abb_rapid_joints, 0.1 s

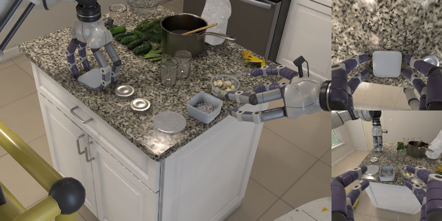R joints 109 28 -127 61 10 69 173, 867 -103 1070, -10 91 -39, 99 11 0, 130, tips 29 -78 234, 29 78 235, -29 78 235, -29 -78 235. L joints 112 54 -108 98 -78 88 -42, 705 463 935, 0 0 -100, 11 -99 0, 122, tips 30 73 235, 29 -75 235, -29 -76 235, -29 73 234. Torso joints 557. Camera -31 -561 1783, 58 51 -64, 69 -73 4
T_ROB_R: MoveAbsJ [109.1,27.7,-127.3,60.8,9.9,68.6,172.6], vmax, fine, tool0;
T_ROB_R: g_MoveTo 130.0;
T_ROB_R: Set_thumb [29.5,-77.7,234.4];
T_ROB_R: Set_index [29.5,78.0,234.5];
T_ROB_R: Set_middle [-29.5,78.0,234.7];
T_ROB_R: Set_ring [-29.5,-77.7,234.6];
T_ROB_L: MoveAbsJ [111.6,54.2,-108.3,98.0,-77.9,87.6,-42.2], vmax, fine, tool0;
T_ROB_L: g_MoveTo 122.5;
T_ROB_L: Set_thumb [29.7,72.9,234.7];
T_ROB_L: Set_index [29.5,-75.2,234.5];
T_ROB_L: Set_middle [-29.5,-76.1,234.5];
T_ROB_L: Set_ring [-29.5,73.1,234.4];
Set_torso [556.5];

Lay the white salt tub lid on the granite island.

T_ROB_R: Set_thumb [29.5,-78.4,234.5];
T_ROB_R: Set_index [29.5,77.6,234.5];
T_ROB_R: Set_middle [-29.5,78.4,234.6];
T_ROB_R: Set_ring [-29.5,-77.8,234.5];
T_ROB_L: MoveAbsJ [112.3,54.1,-107.7,97.7,-77.3,88.8,-42.4], vmax, fine, tool0;
T_ROB_L: g_MoveTo 120.0;
T_ROB_L: Set_thumb [29.7,72.8,234.7];
T_ROB_L: Set_index [29.5,-72.5,234.5];
T_ROB_L: Set_middle [-29.5,-73.5,234.5];
T_ROB_L: Set_ring [-29.5,72.6,234.4];
